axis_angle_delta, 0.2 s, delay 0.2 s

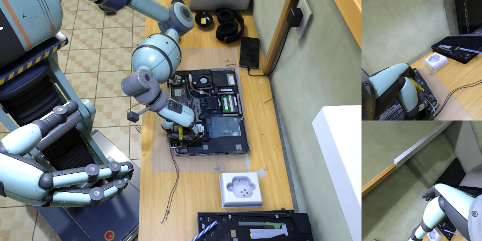R 506 -37 492, 7 94 -32, 99 -10 -8, 96, tips 15 -12 123, 21 106 124, 4 106 125, -13 107 122. L 430 218 75, 14 -6 -99, -81 -58 -8, 1, tips 18 -34 106, 19 -55 108, 7 -45 63, -10 -43 55. Camera 707 -103 814, -36 41 -84, 74 67 1

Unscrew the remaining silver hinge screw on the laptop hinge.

right position: 0.1 0.0 0.0
left position: -0.3 0.2 -0.2; rotation: -0.29 -0.96 0.00 3.4; gripper: 0.2; thumb: 0.0 0.1 0.0; index: 0.0 -0.1 0.0; middle: 0.0 0.0 0.0; ring: 0.0 0.1 0.0
